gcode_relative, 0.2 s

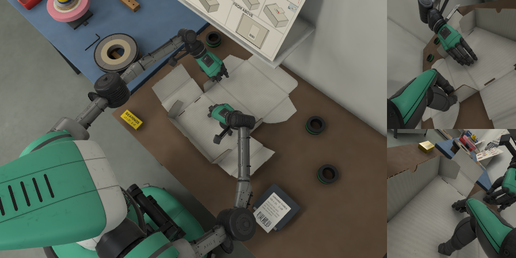R 560 28 16, 2 1 -100, 6 100 1, 96, tips 15 -8 122, 21 106 124, 3 108 125, -13 107 122, -28 104 102. L 669 172 69, 14 -1 -99, 2 100 -1, 0, tips 15 -36 124, 19 -49 125, 5 -50 125, -12 -46 121, -28 -88 110. Base. Camera 235 -327 1183, 19 33 -92, 71 -70 -11

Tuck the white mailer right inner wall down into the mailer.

T1 G91 G1 X-1.2 Y0.5 Z9.4 A-0.1 B0.1 C0.2 S96.0
T1 M100 (thumb) -0.6 -3.3 0.2
T2 G91 G1 X-1.7 Y1.3 Z0.6 A0.0 B0.0 C0.2 S0.0
